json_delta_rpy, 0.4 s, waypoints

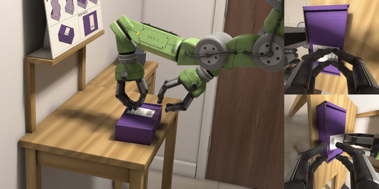R 393 23 917, 71 1 -71, 71 0 71, 20, tips 18 -18 147, 18 18 147, -18 18 147, -18 -18 147. L 496 30 898, -17 0 -98, 98 -1 -17, 1, tips 19 9 144, 18 -8 144, -18 -9 145, -18 6 144. Base. Camera 245 1451 1498, 15 -92 -36, -98 -18 6

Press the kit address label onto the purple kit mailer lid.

{"right": {"position": {"x": -41.9, "y": -33.0, "z": 11.1}, "rotation": {"roll": -0.1, "pitch": 2.6, "yaw": 5.1}, "thumb": {"thumb_x": 0.0, "thumb_y": -0.1, "thumb_z": 0.0}, "index": {"index_x": 0.0, "index_y": -0.1, "index_z": -0.1}, "middle": {"middle_x": 0.0, "middle_y": 0.3, "middle_z": 0.0}, "ring": {"ring_x": 0.0, "ring_y": -0.3, "ring_z": 0.0}}, "left": {"position": {"x": -13.0, "y": 8.3, "z": -8.2}, "rotation": {"roll": -0.1, "pitch": -12.1, "yaw": 0.1}, "grip": 0.20, "thumb": {"thumb_x": 0.0, "thumb_y": 12.6, "thumb_z": 2.3}, "index": {"index_x": 0.0, "index_y": -12.7, "index_z": 2.4}, "middle": {"middle_x": 0.0, "middle_y": -11.9, "middle_z": 2.2}, "ring": {"ring_x": 0.0, "ring_y": 14.6, "ring_z": 2.8}}, "base": {"forward": -0.2, "left": 0.1, "turn_left": 0.0}}
